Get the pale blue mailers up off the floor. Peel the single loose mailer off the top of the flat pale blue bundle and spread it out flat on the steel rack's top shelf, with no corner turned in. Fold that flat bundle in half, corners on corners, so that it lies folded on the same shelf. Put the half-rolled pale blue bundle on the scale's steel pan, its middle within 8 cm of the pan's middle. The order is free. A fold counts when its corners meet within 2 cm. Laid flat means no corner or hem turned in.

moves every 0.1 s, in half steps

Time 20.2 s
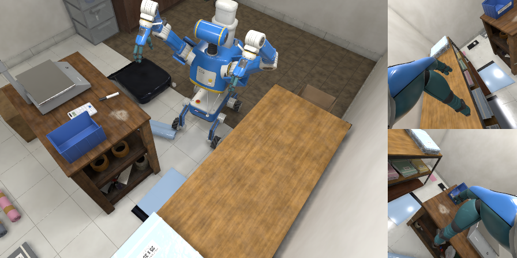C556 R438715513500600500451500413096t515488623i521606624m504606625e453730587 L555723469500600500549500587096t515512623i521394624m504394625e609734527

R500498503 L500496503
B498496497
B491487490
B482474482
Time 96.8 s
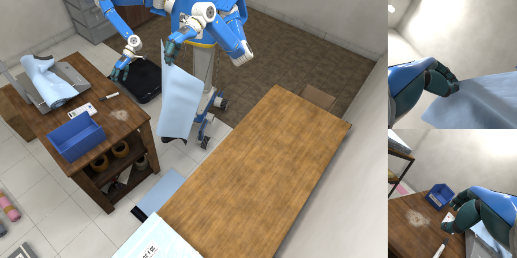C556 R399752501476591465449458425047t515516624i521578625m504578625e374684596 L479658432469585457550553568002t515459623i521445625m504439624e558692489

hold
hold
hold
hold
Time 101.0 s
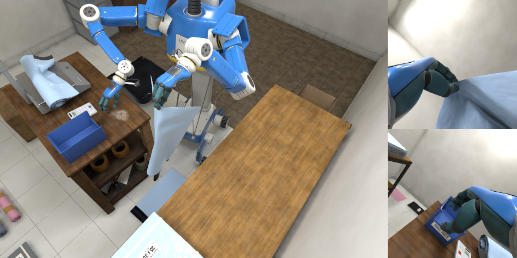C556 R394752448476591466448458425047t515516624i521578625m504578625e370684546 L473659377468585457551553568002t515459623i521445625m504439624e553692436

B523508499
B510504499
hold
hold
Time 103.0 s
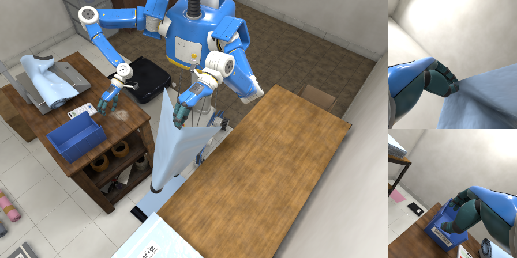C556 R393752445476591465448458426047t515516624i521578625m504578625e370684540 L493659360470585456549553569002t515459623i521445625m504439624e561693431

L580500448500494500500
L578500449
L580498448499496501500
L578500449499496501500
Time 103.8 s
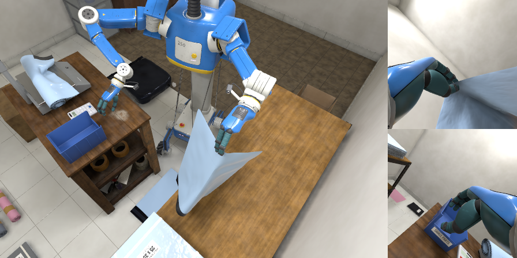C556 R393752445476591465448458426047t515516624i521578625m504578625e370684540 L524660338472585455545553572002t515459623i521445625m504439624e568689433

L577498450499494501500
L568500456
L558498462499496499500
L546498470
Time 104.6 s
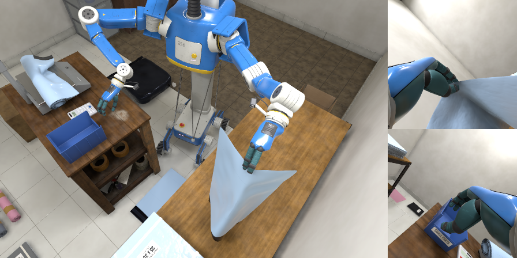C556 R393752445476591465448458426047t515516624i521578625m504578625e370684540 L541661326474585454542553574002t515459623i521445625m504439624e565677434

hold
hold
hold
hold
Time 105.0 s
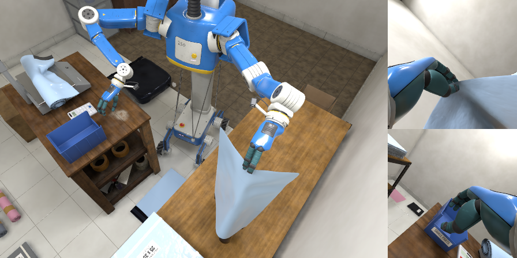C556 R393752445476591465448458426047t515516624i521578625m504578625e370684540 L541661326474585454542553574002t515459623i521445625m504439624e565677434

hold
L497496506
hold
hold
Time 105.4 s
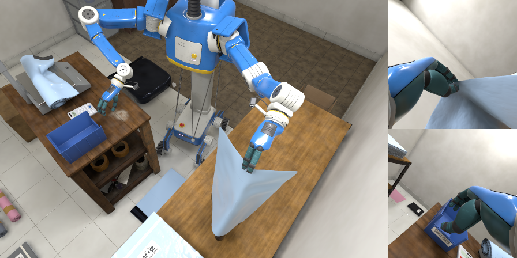C556 R393752445476591465448458426047t515516624i521578625m504578625e370684540 L540661326474585454542553574002t515459623i521445625m504439624e565677434

L500496506
hold
hold
hold
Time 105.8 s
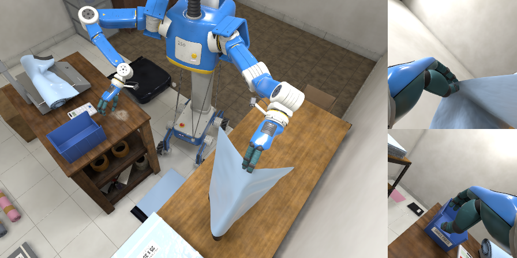C556 R393752445476591465448458426047t515516624i521578625m504578625e370684540 L540661326474585454542553574002t515459623i521445625m504439624e565677434

hold
hold
hold
hold
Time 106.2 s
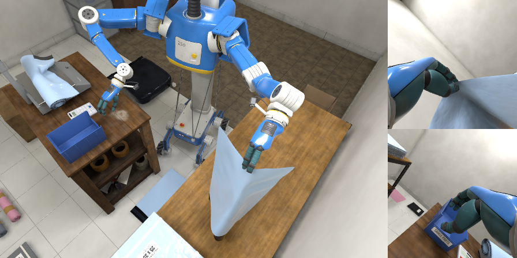C556 R393752445476591465448458426047t515516624i521578625m504578625e370684540 L540661326474585454542553574002t515459623i521445625m504439624e566677434

hold
hold
hold
hold
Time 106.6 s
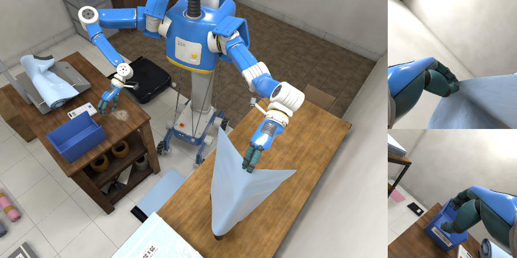C556 R393752445476591465448458426047t515516624i521578625m504578625e370684540 L540661326474585454542553574002t515459623i521445625m504439624e566677434

hold
hold
hold
hold
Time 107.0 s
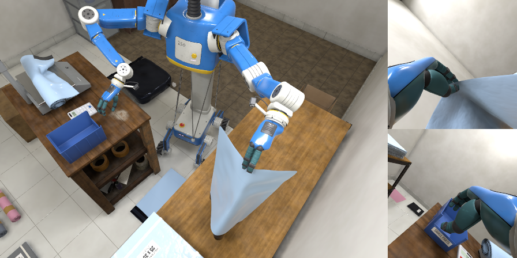C556 R393752445476591465448458426047t515516624i521578625m504578625e370684540 L540661326474585454542553574002t515459623i521445625m504439624e566677434

hold
hold
hold
hold
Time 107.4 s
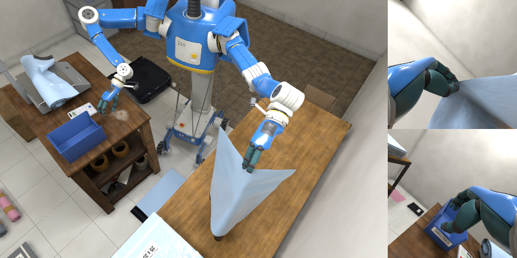C556 R393752445476591465448458426047t515516624i521578625m504578625e370684540 L540661326474585454542553574002t515459623i521445625m504439624e565677434

hold
hold
hold
hold
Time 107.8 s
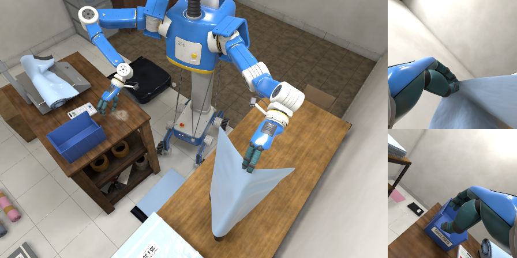C556 R393752445476591465448458426047t515516624i521578625m504578625e370684540 L540661326474585454542553574002t515459623i521445625m504439624e565677434

hold
L509516513
L520536522499500501500
L533554532
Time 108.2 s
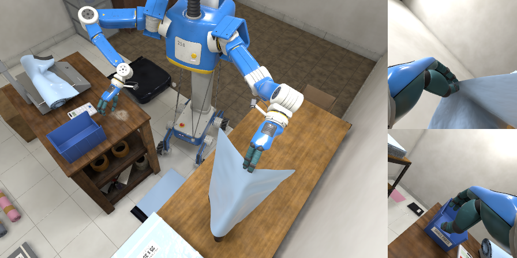C556 R393752445476591465448458426047t515516624i521578625m504578625e370684540 L543665328474584453542554573002t515459623i521445625m504439624e570683434

L538554538497500503500
L544550547497502503500
L545542551497502503500
L546532555494502503500e571556541
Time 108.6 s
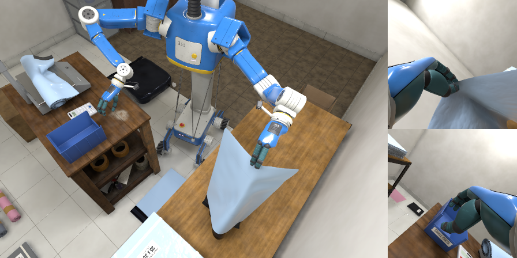C556 R393751445476591465448458426047t515516624i521578625m504578625e370684540 L551676337472583452541556572002t515459623i521445625m504439624e583699439

L546530558494502503500
L549528561496502504500
L550526560496502504500
L548526557496502504500
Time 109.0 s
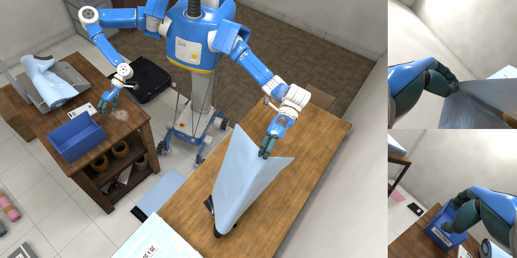C556 R393751445476591465448458426047t515516624i521578625m504578625e370684540 L561681348470580448541560569002t515459623i521445625m504439624e597709448

L548528557494502503500
L548532557496502504500
L546534555496502504500
L545536554496502504500
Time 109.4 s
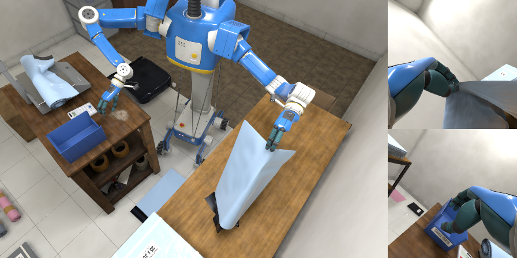C556 R393751445476591465448458426047t515516624i521578625m504578625e370684540 L570688359467577446540563566002t515459623i521445625m504439624e605720459

L545538554493504504500
L545540554493504504500
L543540552494502503500
L543540552496502504500
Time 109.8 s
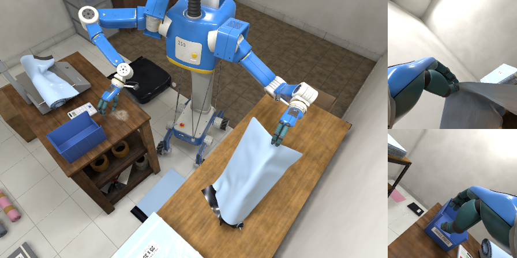C556 R393751445476591465448458426047t515516624i521578625m504578625e370684540 L579697369465574443539567563002t515459623i521445625m504439624e608731470

L543538552496502504500
L541538550496502504500
L534530542494502503500
L520518528
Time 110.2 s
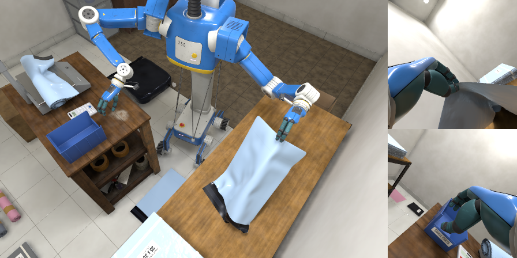C556 R393751445476591465448458426047t515516624i521578625m504578625e370684540 L586704377462570440538571559002t515459623i521445625m504439624e608740479

hold
hold
hold
hold
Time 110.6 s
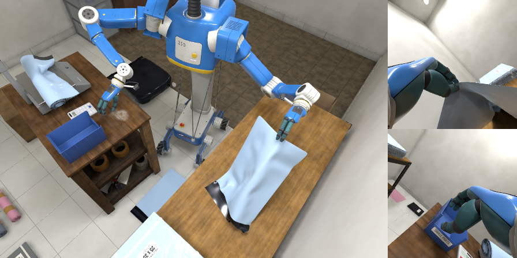C556 R393752445476591465448458426047t515516624i521578625m504578625e370684540 L587704378462571440538571559002t515459623i521445625m504439624e608741480

hold
L499496501
hold
hold
hold
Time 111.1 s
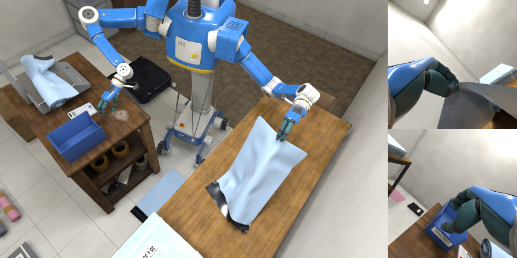C556 R393752445476591465448458426047t515516624i521578625m504578625e370684540 L587704378462571440538571559002t515459623i521445625m504439624e608741480

hold
L509514516
L520532530497500503500
L530548541496502504500
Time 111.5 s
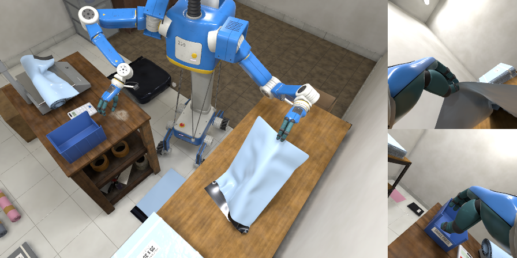C556 R393752445476591465448458426047t515516624i521578625m504578625e370684540 L589709381461570440537572559002t515459623i521445625m504439624e608744483

L531554545494502503500
L532556544496502501500
L532556544496502501500
L532554544496502504500
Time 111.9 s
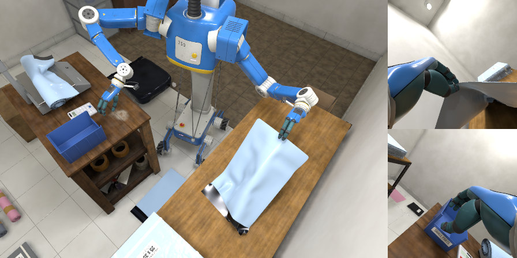C556 R393751445476591465448458426047t515516624i521578625m504578625e370684540 L596720389459567438537574556003t515460623i521445625m504439624e604752492

L531556545496500504500
L532556544497500503500
L532558544496502501500
L531558542494502503500
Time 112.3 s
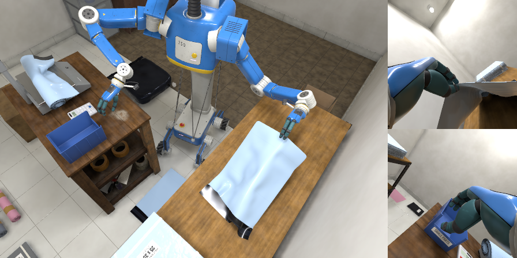C556 R393751445476591465448458426047t515516624i521578625m504578625e370684540 L602732397457564436536577553003t515460623i521445625m504439624e600758500

L528560539
L527560538497502503500
L527562538497502503500
L527564535496502504500
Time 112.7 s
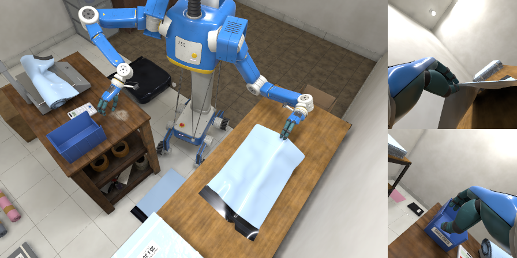C556 R393752445476591465448458426047t515516624i521578625m504578625e370684540 L608745404456561434534579550003t515460623i521445625m504439624e596763507

L526564533
L524566532496502501500
L524566532496502501500
L524568532497502503500
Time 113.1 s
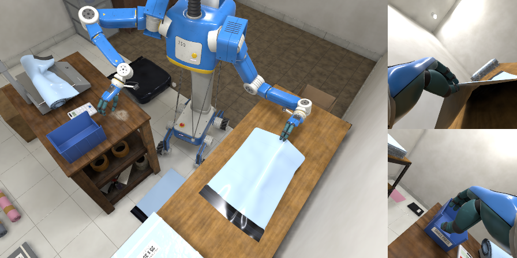C556 R393752445476591465448458426047t515516624i521578625m504578625e370684540 L613758410454558433534581547004t515460623i521445625m504439624e592765510

L520566530499500501500
L519564526499500501500
L513558520
L511552515
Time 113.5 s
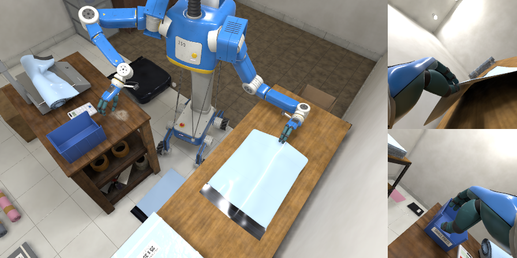C556 R393751445476591465448458426047t515516624i521578625m504578625e370684540 L616771415453557433533582547004t515460623i521445625m504439624e591766511

L508540512
L504522507
hold
hold
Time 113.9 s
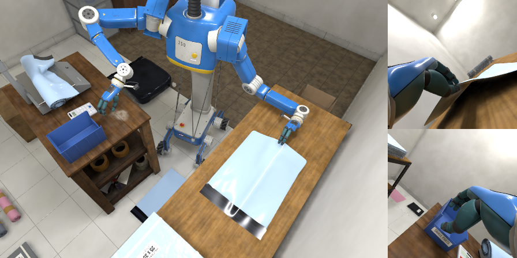C556 R393751445476591465448458426047t515516624i521578625m504578625e370684540 L617776416453557433533582547004t515460623i521445625m504439624e590767511

hold
L500496503
hold
Lt500499500i500500499m500499501
Lt500506501i500495500m500497501
Lt500512501i500489501m500495501
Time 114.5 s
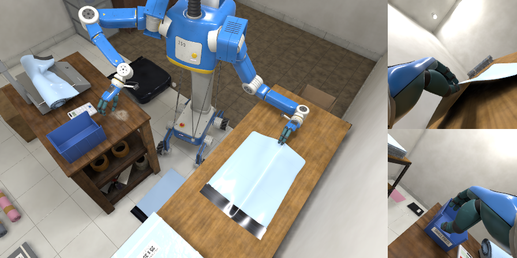C556 R393752445476591465448458426047t515516624i521578625m504578625e370684540 L617776416453557433533582547005t515461624i521444625m504438625e590767511

Lt500513501i500489501m500495500
hold
hold
hold
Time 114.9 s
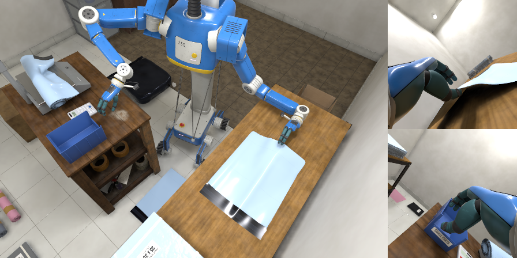C556 R393752445476591465448458426047t515516624i521578625m504578625e370684540 L617776416453557433533582547026t515474625i521433626m504433625e590767511

hold
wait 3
L514494517503502497500t500507500i500493500m500492500
L526490536509502495500t500510500i500490500m500489500
L526480558515504489500i500491500m500491500
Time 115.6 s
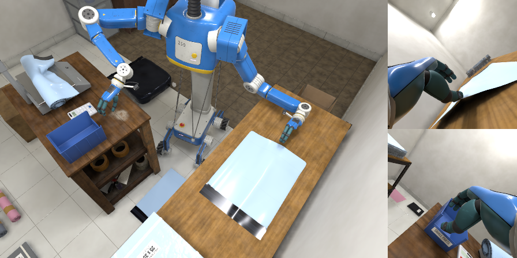C556 R393752445476591465448458426047t515516624i521578625m504578625e370684540 L620775420454561436535579550041t515481625i521425626m504424625e593765513

L512466568519506485500
L481450564522506482500
L451438556523504481500
L433434549523502481500
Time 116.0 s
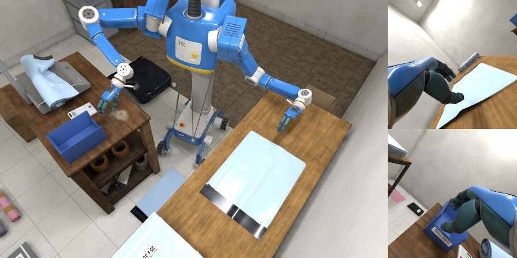C556 R393751445476591465448458426047t515516624i521578625m504578625e370684540 L616766432461575448546566560046t515484625i521422626m504422625e595763526

L432434547522502482500
L432434547523504484500
L433436546523504484500
L443444539519504485500
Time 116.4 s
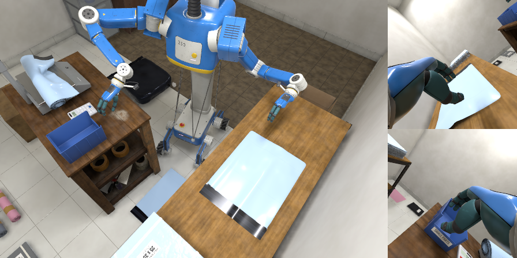C556 R393751445476591465448458426047t515516624i521578625m504578625e370684540 L603754442470587461554549568046t515484625i521422626m504422625e597759538

L457458530515502489500
L477476519
L491490508
hold
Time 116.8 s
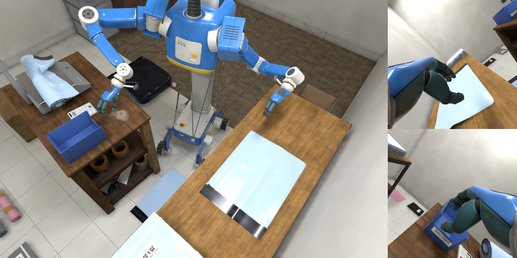C556 R393752445476591465448458426047t515516624i521578625m504578625e370684540 L598750445473590466556544570046t515484625i521422626m504422625e599756542

hold
hold
hold
L503498503
L504498502
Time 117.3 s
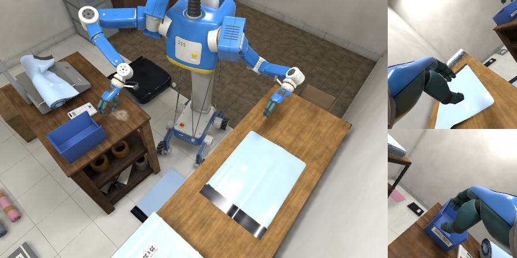C556 R393752445476591465448458426047t515516624i521578625m504578625e370684540 L599751445473590466556544570046t515484625i521422626m504422625e599756541

hold
hold
hold
B500500501
B496497509
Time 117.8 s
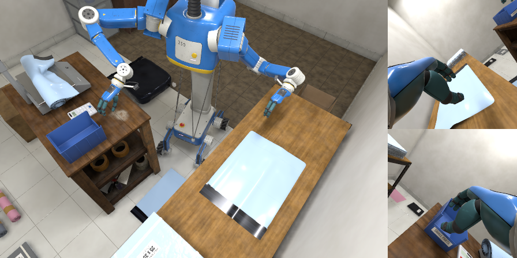C556 R393752445476591465448458426047t515516624i521578625m504578625e370684540 L599751445473590466556544570046t515484625i521422626m504422625e599756541

B489491524
L500496506 B481484542
B475479556
B471475566
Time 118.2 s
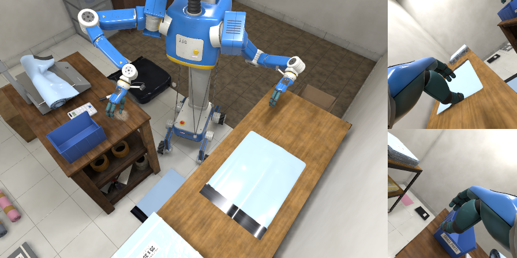C556 R406751441480591463458458420047t515516624i521578625m504578625e370684534 L610751467477590463547544577046t515484625i521422626m504422625e597756560

B470474569
B470474568
B473477561
B479482549
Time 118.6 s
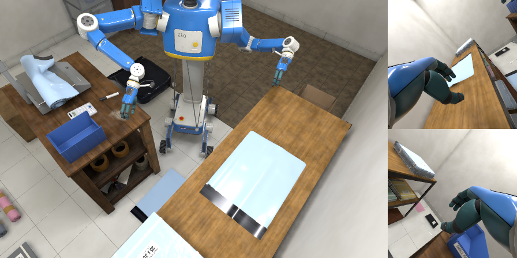C556 R423751440488591459473458413047t515516624i521578625m504578625e371684523 L618750503485590459532544584046t515484625i521422626m504422625e590756592

B486489532
B493495516
hold
hold
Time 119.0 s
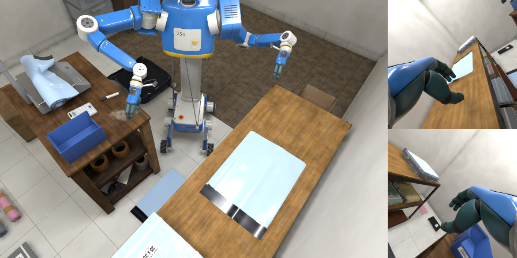C556 R427752439489591459477458412047t515516624i521578625m504578625e372684520 L620750511487590458528544585046t515484625i521422626m504422625e586756601

hold
hold
hold
hold
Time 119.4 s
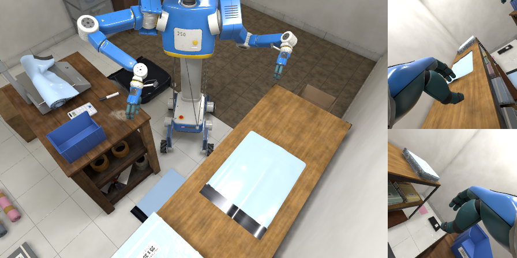C556 R427751439489591459477458412047t515516624i521578625m504578625e372684520 L620751511486590458528544585046t515484625i521422626m504422625e587756601

hold
hold
hold
hold
R507498507500502500500 L475498488501502499500
